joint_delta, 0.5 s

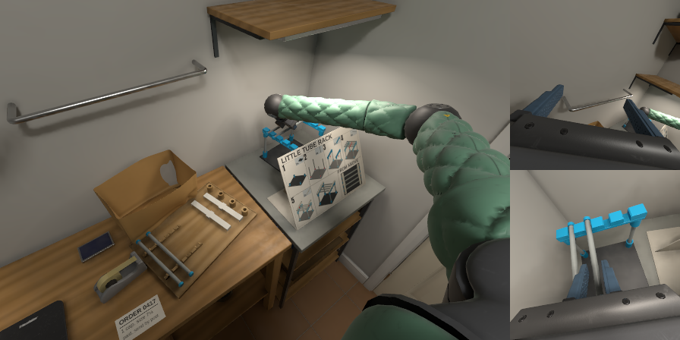R joints 69 50 -85 81 37 -83 110, 926 -529 184, 30 -59 -75, -93 -36 -8, 25. L joints 58 92 -43 143 34 -31 -109, 620 332 680, 91 -40 -7, -39 -92 6, 110. Torso joints 850. Base. Head -22 45. Camera 138 -29 811, 65 -26 -71, -37 -93 0

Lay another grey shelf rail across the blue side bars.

R516524489594496504450500 L500500500500501500499500 B500500500 E501500
